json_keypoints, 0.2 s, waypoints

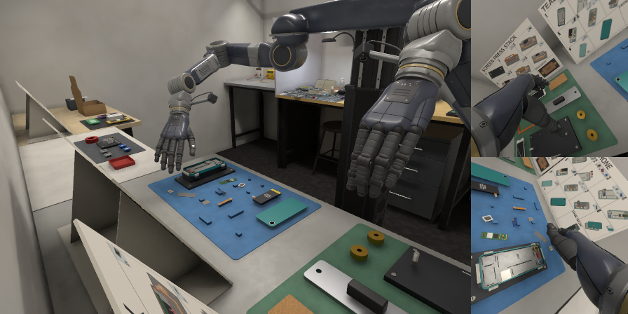R 480 -273 68, 0 0 -100, 71 70 0, 21, tips 57 99 78, 22 131 109, 4 139 114, -17 138 105, -41 119 89. L 430 268 193, 0 0 -100, -100 0 0, 96, tips 15 12 123, 21 -106 124, 4 -106 125, -13 -107 122, -28 -104 102. Base. Camera 836 436 386, -57 -73 -38, -77 63 -5
{"right": {"points": [479.2, -273.5, 188.0, 464.8, -287.9, 68.0, 494.3, -258.7, 68.1], "thumb": [57.4, 98.7, 78.2], "index": [22.4, 131.1, 109.4], "middle": [3.9, 139.3, 113.6], "ring": [-17.3, 137.7, 105.1], "little": [-40.7, 118.7, 89.3]}, "left": {"points": [429.9, 267.8, 312.6, 371.7, 267.7, 192.7, 487.7, 267.7, 192.5], "thumb": [15.1, 12.0, 123.1], "index": [21.1, -105.7, 124.2], "middle": [4.0, -106.2, 125.3], "ring": [-12.5, -106.9, 121.5], "little": [-28.1, -104.4, 102.2]}, "base": [0.0, 0.0, 0.000]}

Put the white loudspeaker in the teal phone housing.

{"right": {"points": [479.2, -273.5, 187.9, 472.4, -280.4, 67.9, 486.6, -266.3, 68.0], "thumb": [34.7, 57.3, 86.6], "index": [16.8, 52.2, 125.5], "middle": [5.4, 46.3, 87.8], "ring": [-11.2, 47.3, 90.1], "little": [-26.6, 49.7, 86.7]}, "left": {"points": [429.8, 267.8, 312.6, 371.7, 267.7, 192.7, 487.7, 267.7, 192.6]}, "base": [-0.2, -0.1, 0.000]}
